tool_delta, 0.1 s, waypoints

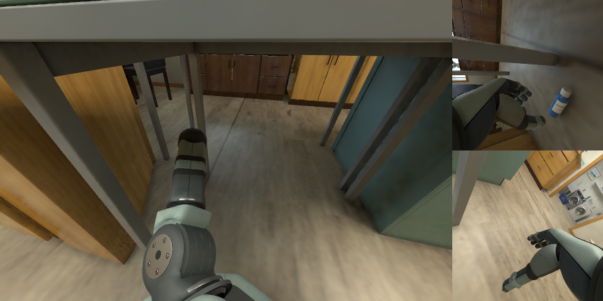R 529 385 -237, 0 100 -1, 100 0 9, 81, tips 13 -10 103, 18 89 104, 3 90 105, -11 90 102. L -230 650 680, -47 88 10, -24 -1 -97, 45, tips 13 -10 105, 18 -68 105, 3 -68 105, -11 -68 102. Base. Head 62 36. Camera 775, 0 59 81, 100 0 0

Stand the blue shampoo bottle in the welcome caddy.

R500500500501501500500 L500500500500500500501t500500500i500500500m500499500r500500500 B503512500 E499500
